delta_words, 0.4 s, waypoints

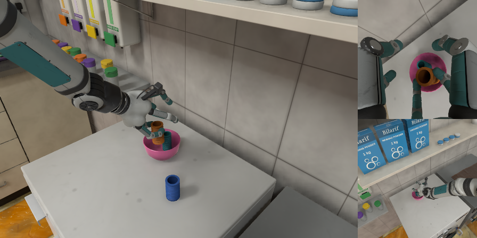R -60 428 644, 58 63 51, -47 78 -42, 71, tips 0 -53 147, 51 -17 147, 24 30 146, -23 31 147, -51 -16 147. Camera 1437, -1 56 83, 100 1 0

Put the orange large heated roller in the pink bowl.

R right 12 down 44 away 10 tipaway 2 tipright 1 close 15t500500500i500500500m491499498r508498498l500500500
